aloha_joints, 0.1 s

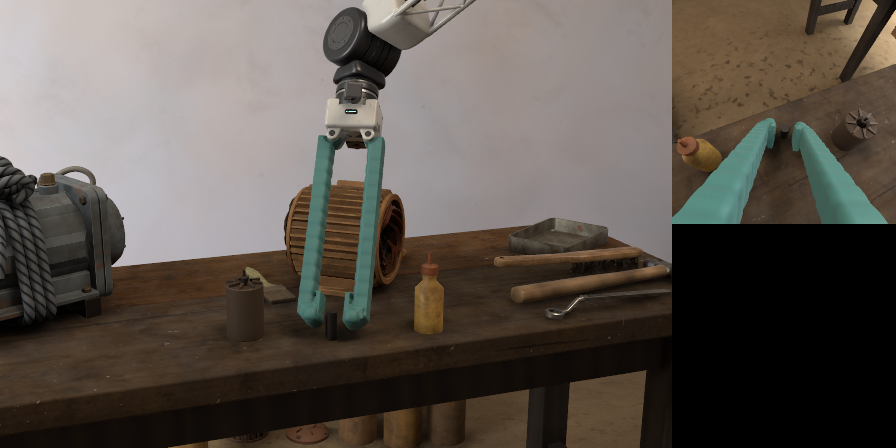R joints -38 39 87 33 72 53, 591 683 38, -48 28 -83, 50 86 0, 30. Torso joints 149. Camera -550 1062 484, 92 -31 -26, -32 -95 -1
[-0.663, 0.678, 1.517, 0.574, 1.250, 0.920, 0.16, 0.149]

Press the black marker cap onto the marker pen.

[-0.663, 0.678, 1.516, 0.574, 1.251, 0.921, 0.00, 0.149]
